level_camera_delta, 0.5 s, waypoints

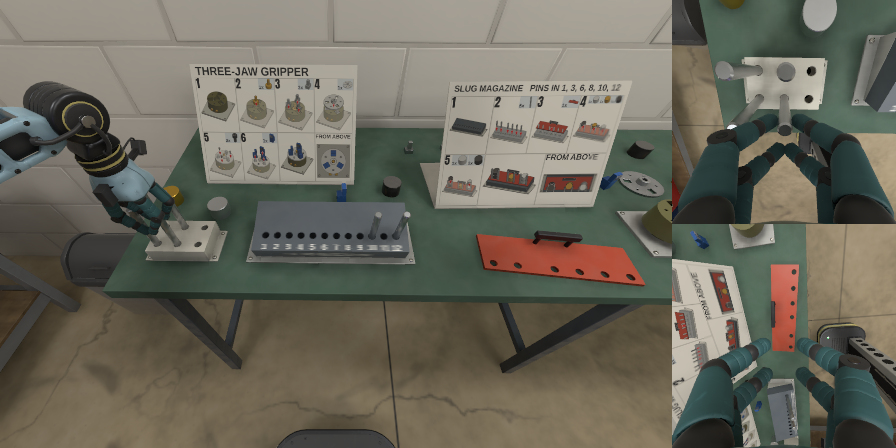R 501 209 328, 1 100 8, -10 9 -99, 26, tips 19 -21 131, 19 21 131, -19 21 131, -19 -21 131. L -353 415 354, 0 100 0, 100 0 -1, 13, tips 19 15 131, 19 -14 131, -19 -6 132, -19 8 131. Base. Head 0 50. Camera 555, 0 77 64, 100 0 0

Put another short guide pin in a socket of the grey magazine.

R500500500500500501501t500500500i500500500m500500500r500500500 L501499500500500500487t500480491i500530484m500529480r500471482 B500500500
